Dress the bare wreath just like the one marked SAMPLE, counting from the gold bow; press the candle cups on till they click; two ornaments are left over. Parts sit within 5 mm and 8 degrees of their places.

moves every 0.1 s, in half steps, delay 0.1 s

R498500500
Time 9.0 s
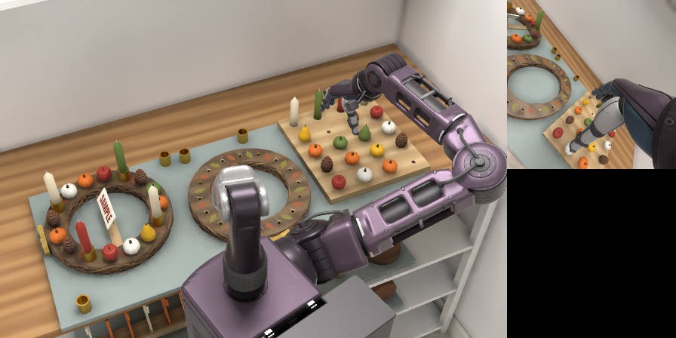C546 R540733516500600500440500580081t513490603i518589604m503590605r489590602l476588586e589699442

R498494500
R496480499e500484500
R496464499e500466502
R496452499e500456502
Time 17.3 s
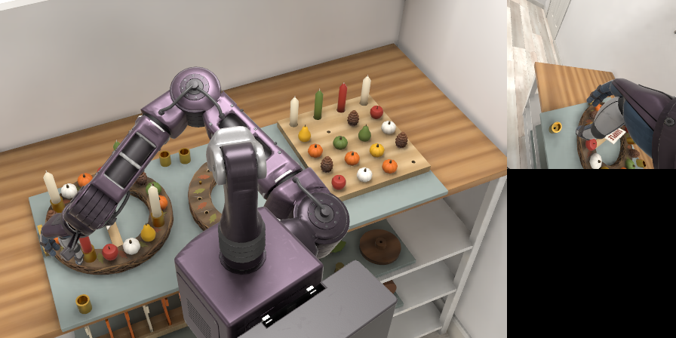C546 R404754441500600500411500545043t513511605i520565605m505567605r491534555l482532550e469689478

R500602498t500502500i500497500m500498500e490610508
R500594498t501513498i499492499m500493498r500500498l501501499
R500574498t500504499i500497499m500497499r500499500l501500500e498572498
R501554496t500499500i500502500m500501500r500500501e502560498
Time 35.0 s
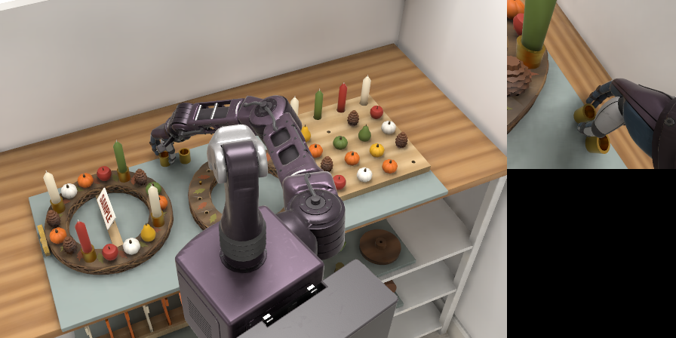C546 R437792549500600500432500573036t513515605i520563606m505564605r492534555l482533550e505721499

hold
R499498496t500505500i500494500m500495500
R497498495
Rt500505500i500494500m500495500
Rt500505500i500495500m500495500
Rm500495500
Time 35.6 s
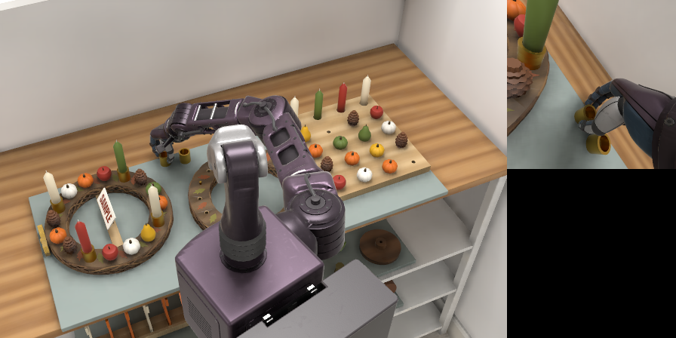C546 R436792548500600500432500573026t513520605i520558606m505559606r492534555l482533550e505721499

R500500498t500504499i499497499m500498499
Rt501515496i499492498m500494497r500500498l500500498
R500496498t502524491i498488496m500490495l501500498
R501478496t503526490i498487495m500489495r500500497
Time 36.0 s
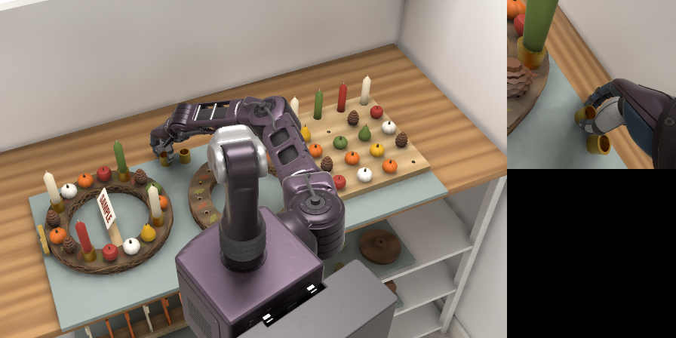C546 R436792548500600500432500573022t513521604i520556606m505557605r492534554l482533549e505721499

R505456493t503526490i498486495m499487495l501501498
R519436475r500500498l501500498
R538430456r500500498
R558444435m500487495r500500498l500500498
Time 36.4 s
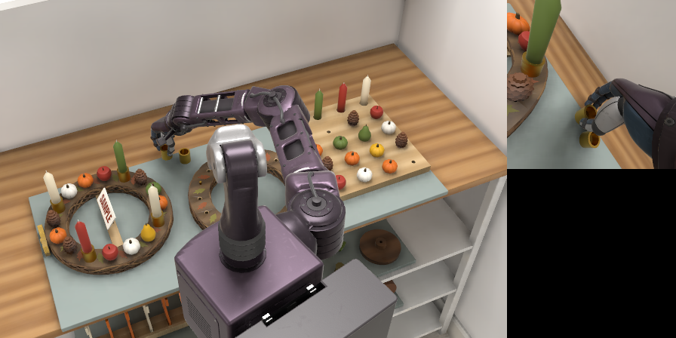C546 R439783546500600500432500573021t513523604i520555605m504557605r492534552l483533547e509715501

R570468423
R573488417t502524491r500500498l500500498
R571498419
R556504433
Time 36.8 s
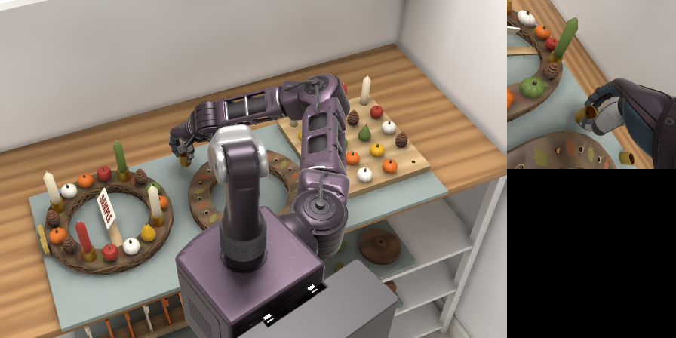C546 R453777531499600501432499573021t513522604i520555605m505557605r492534550l482533545e529708501

R541510450t502523492i498487496m500488496r500501498l500501499e544500490
R523516472
R508516487
R501512494t502521493i498488497m500489496r499501499l500501499
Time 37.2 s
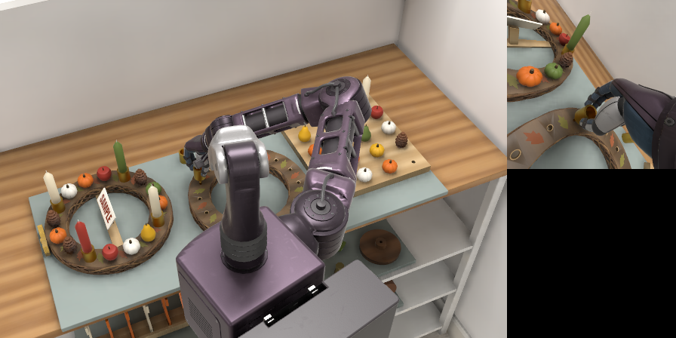C546 R461779523500600500432499573021t513522604i520555605m505557605r492535548l482534544e539709499

hold
Rt502520494i498489497
Rt502519494m499490496r500501499
Rt502518495i499490497
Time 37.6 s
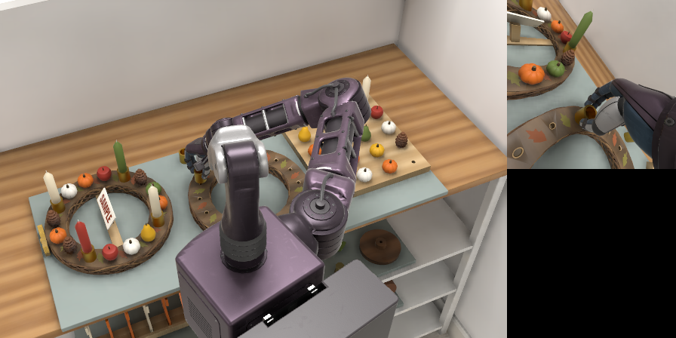C546 R461781523500600500432500573021t512522604i520555606m506557605r491535547l482535543e539709499

Rt502517495i499491497m499492497
hold
hold
hold
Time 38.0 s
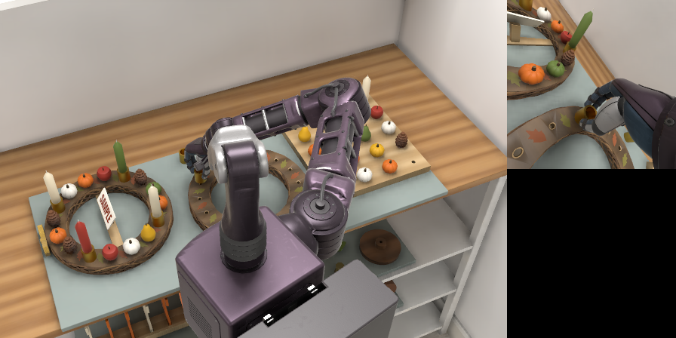C546 R461780523500600500432500573021t512522604i520555605m505556605r492536547l482535543e539709499

R499504496t502520494i498490497m500490497
R497510495t502521493m500490496
R496510497i498489497
R498508500
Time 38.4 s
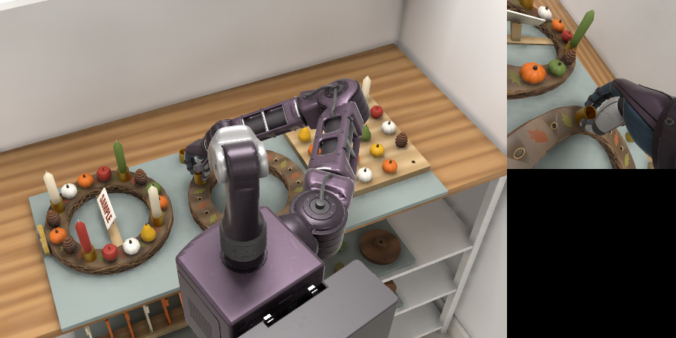C546 R461782523500600500431500573021t512522604i520555605m505556605r492536547l482535543e538710499

R500506500
R500506498
R498506498
R498506498t502520494
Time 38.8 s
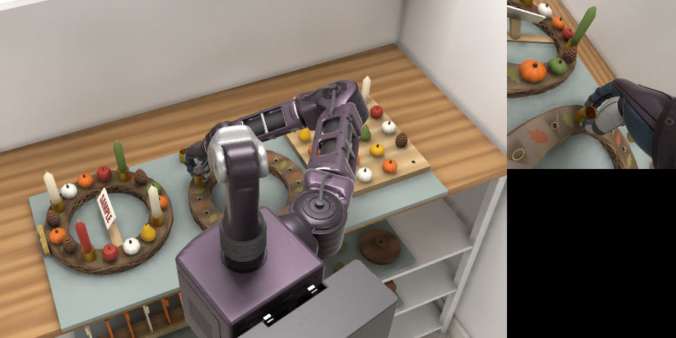C546 R461783523500600500432500573021t513522604i520555606m505556605r492536547l482535543e538711499

R498504498
hold
Rt502519494i499490497m500491497
Rt502518495i499491497m500492497
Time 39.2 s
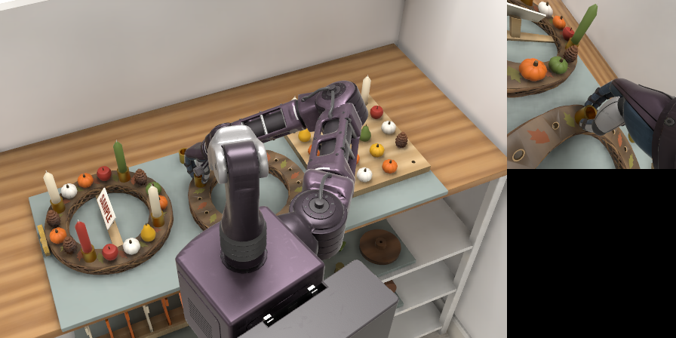C546 R460784523500600500432500573021t512522604i520555606m505556605r492536547l482535543e538711499

hold
Rt501509498i499495499m500496499
Rt500501500i499500500m500499500
Rt500498500i500502500m500502500
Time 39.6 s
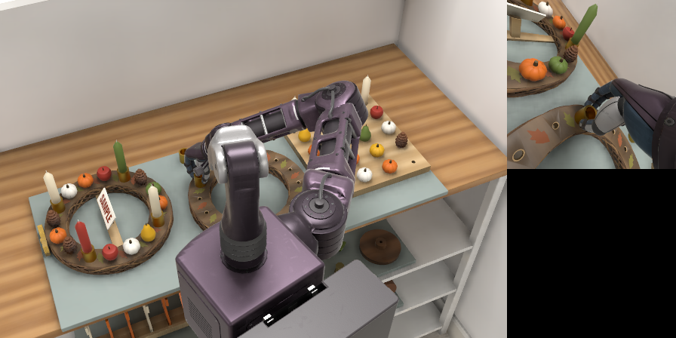C546 R460784523500600500432500573022t512521605i520555606m505556605r492536547l482535543e538711499

Rt500497500i500503500m500503500
hold
hold
R501496496t500501500i500502500r500500501l500500501
R501488496r500498505l501498502
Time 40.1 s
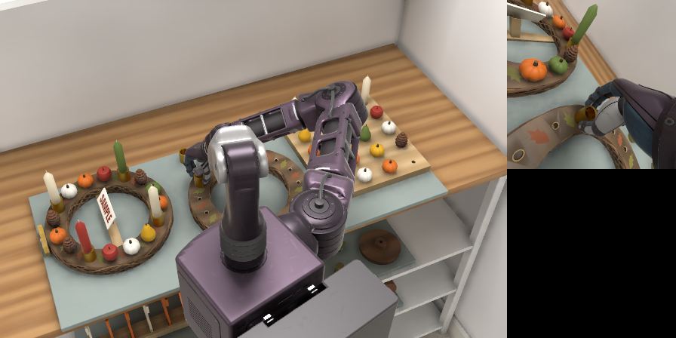C546 R460784523500600500432500573028t512518605i520558606m505559605r492536547l482535543e538711499

R500480498i500501500r500499504l500499504
R502478498r500498504l500499503
R502482498r500500504
R502490498r500499504l500500501
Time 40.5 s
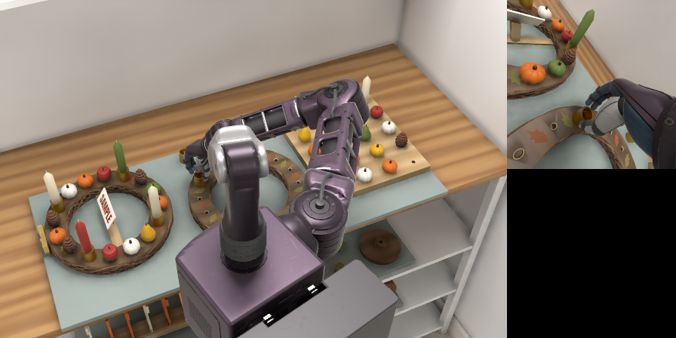C546 R461781523500600500432500573028t512519605i520559606m505560606r492534551l482533546e539710499

Rr500501503l500500501
Rr500500502l500500501
Rl500500501
Rt500506500i500494500m500494500l501500503
hold
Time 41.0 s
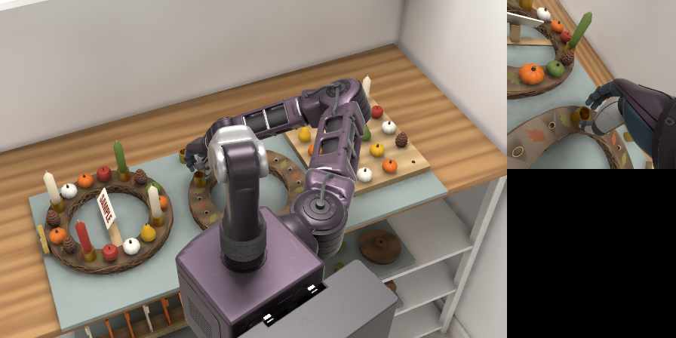C546 R461780523500600500432500573028t512519605i520559606m505560606r492534555l481533548e539709499

Rt500506500i500493500m500494500
Rt500505500i500493500m500494500
Rt500505500i500493500m500494500
Rt500505500i500493500m500494500
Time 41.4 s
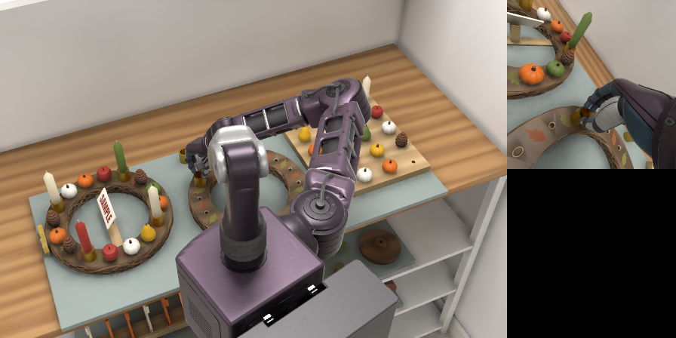C546 R461780523500600500432500573014t513525605i520552606m505553606r492534556l482533550e539709499

Rt500505500i500493500m500494500
Rt500505500i500494500m500494500
Rt500505500m500495500
Rt500506499m500497499
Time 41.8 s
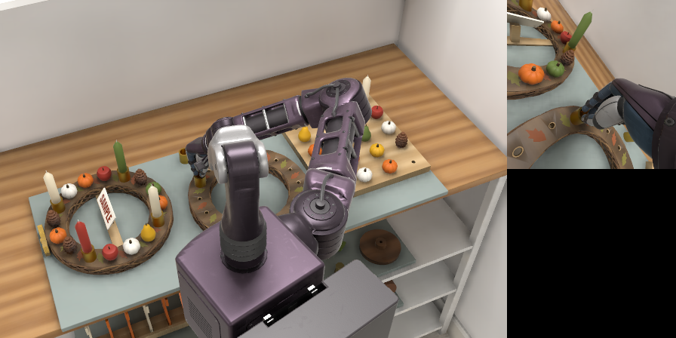C546 R461780523500600500432500573001t513531605i520544606m505545606r492534556l482533550e539709499

Rt501507498i499497499m500496498l500500499
R498500498t502514494i498494497m499493496r500500498l500500498
R498502498t501507497i499497499m500496498
R498506498t500504499i500498499m500498499r500500497l500500498
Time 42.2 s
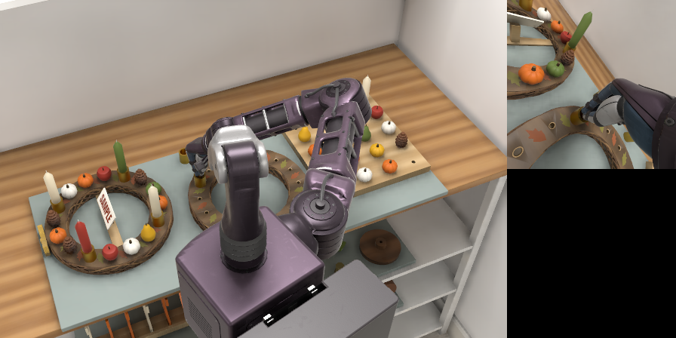C546 R461780523500600500432500573000t513536604i520541605m505541605r492534555l482533549e539709499

R500510498l500500498
R500516498r500500498l500500498
R500520498t501504499r500501498
R503524496i500501500
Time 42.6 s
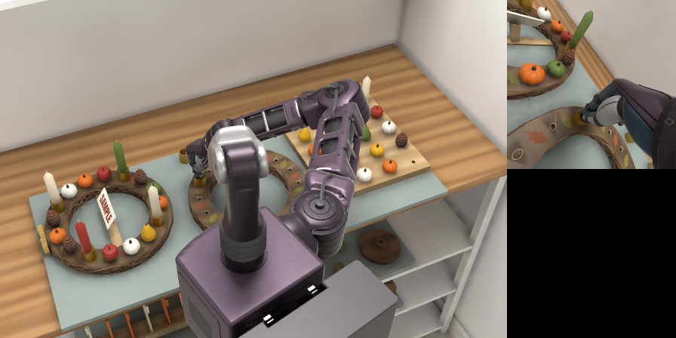C546 R461781523499600500431499573000t512534605i519539604m505540604r492534552l482533547e539710499

R504526499r500501500
R505520497r500500501
R505512497t501505498l500500501
R503500496
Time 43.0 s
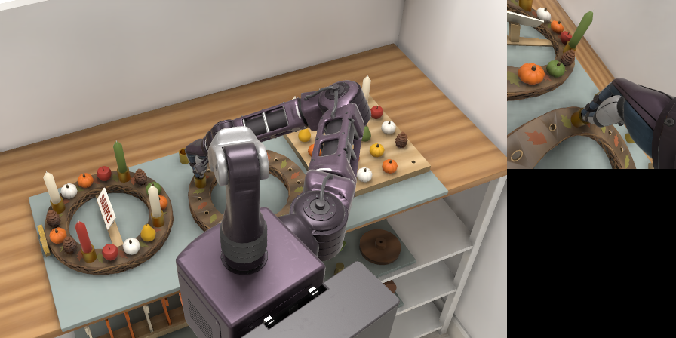C546 R460782523498600500432498573000t512533605i519538604m505541605r492534552l482533546e539711499

R503490496
hold
R501492496r500500499l501500499
hold
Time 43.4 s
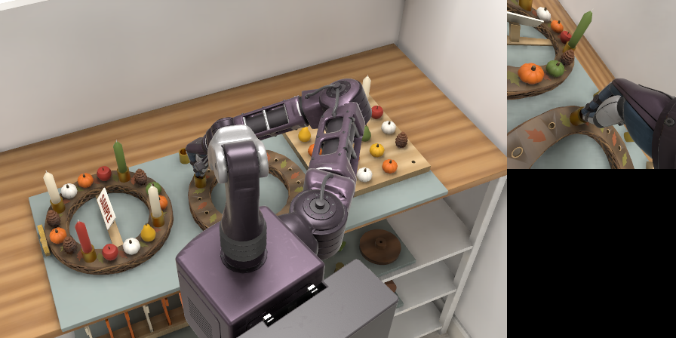C546 R461780523500600500432500573000t512534604i519539604m506541605r492534552l482533547e539710499

hold
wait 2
R495488507i501502500
R491478519500502500500t500499500i502507502m500504501r500500501l500500501
R480478543500504500500t500488500i502517502m501515501r500500502
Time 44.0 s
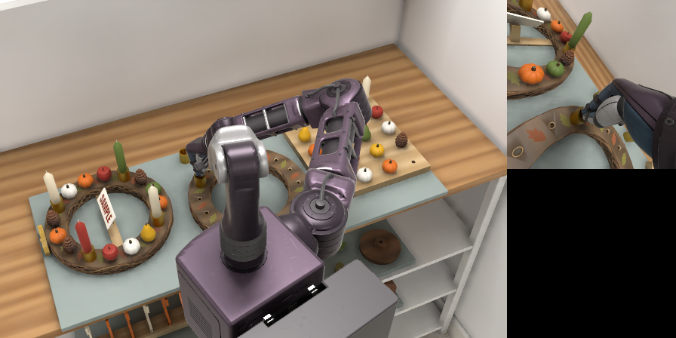C546 R461780523500600500432500573000t512534604i519539604m506541605r492534551l482533546e539709499

R471488564500506500500t500481500i501523501m501520501r500501503l500500503
R463494581500508500500i500519500m500518500r500500502e439492512
R462500587502508500500i499512499r500500502
R465504583502508500500l500500501
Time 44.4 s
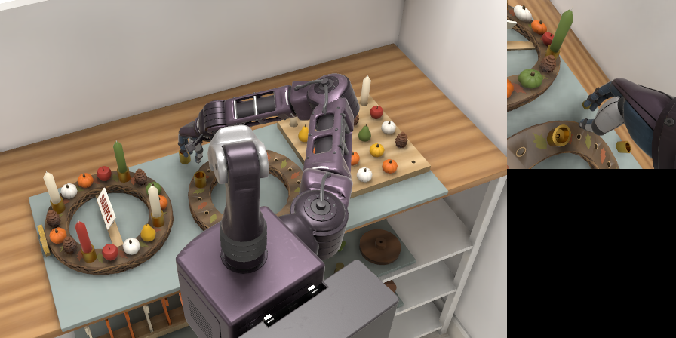C546 R456777535500600499434501575028t512518605i521559606m506559606r492535554l482533549e531707501

R472512568502506500500t501499500i499501499
R480522545502504500500r500499501
R490528523
R497526508
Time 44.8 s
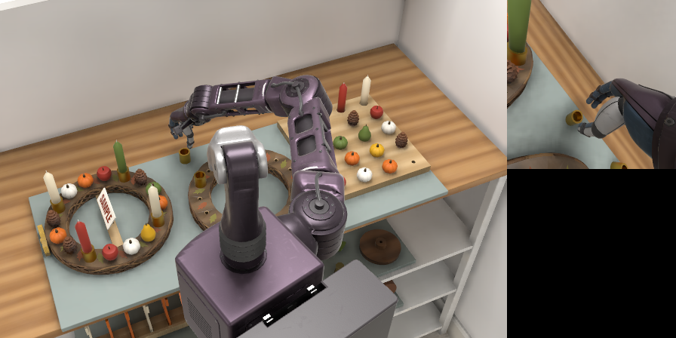C546 R449779550500600499438500578036t513515604i520563605m506563605r492534555l482533550e519710502

R500518500
hold
hold
hold
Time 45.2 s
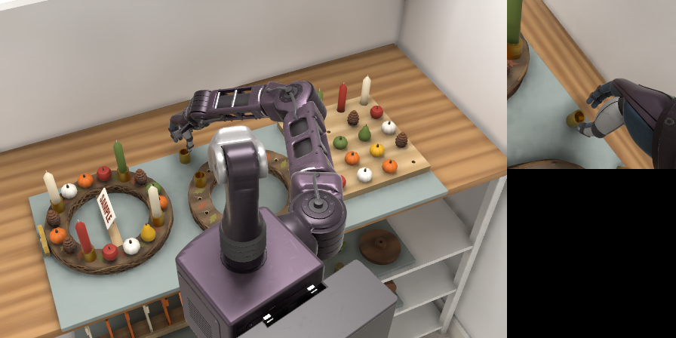C546 R449783551500600500438500578036t513515604i520563605m506563605r492534556l482533550e517713501

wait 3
R500502498
R500514498
R499526496
R499532496
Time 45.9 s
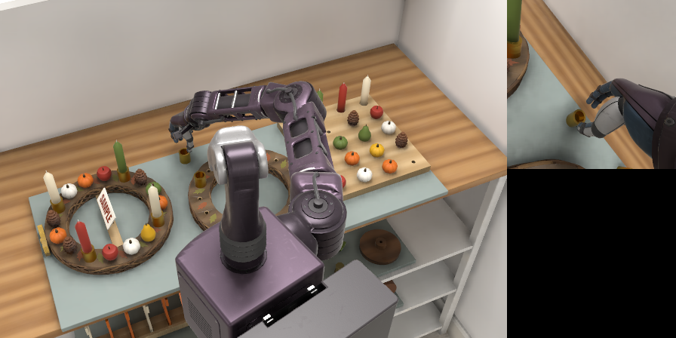C546 R449785551500600500438500578036t513515604i520563605m506563605r492533556l482533550e517714501

R499530496
R500524498
R498516498
R499508496
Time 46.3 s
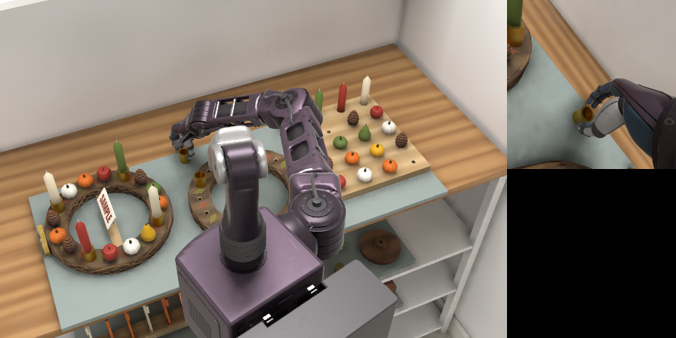C546 R449791551500600500438500578036t513515604i520563605m506563605r492533556l482533550e515717501

hold
hold
R500498498
hold
hold
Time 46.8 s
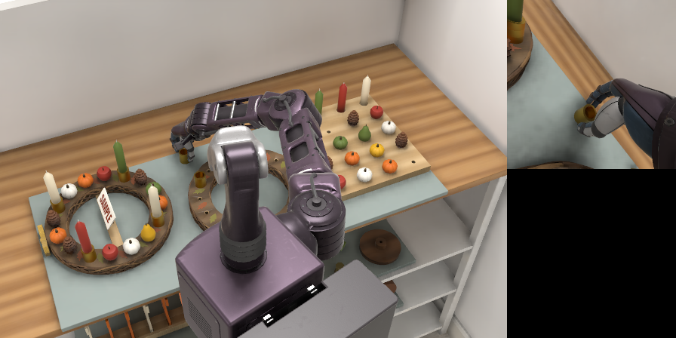C546 R449792551500600500438500578036t513515604i520563605m506563605r492533556l482533550e515718501

hold
Rt500505500i500495500m500495500
R500498498
Rt500505500m500495500
Rt500504500i500496500m500494500
Rt500504500i500496500
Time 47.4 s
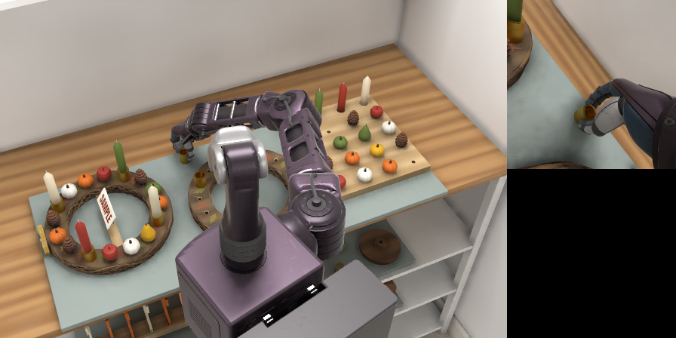C546 R449792551500600500438500578027t513519604i520559605m506559605r492533556l482533550e515718501

Rt499500500i500498500m500499500
Rt500510498i500497499m499496498r500500499l500500499
Rt502520494i499492498m499491496r500500497l500500498
Rt503527490i498489496m499488494
